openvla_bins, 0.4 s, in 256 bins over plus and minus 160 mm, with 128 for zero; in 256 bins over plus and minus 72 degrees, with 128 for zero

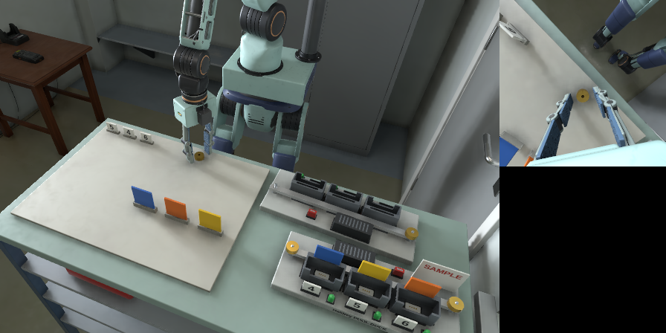R -146 -44 1043, -4 71 70, 77 -43 48, 50. Base. Camera 1616, 5 -72 -70

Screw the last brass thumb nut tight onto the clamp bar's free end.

128 128 128 127 128 128 20 128 128 128
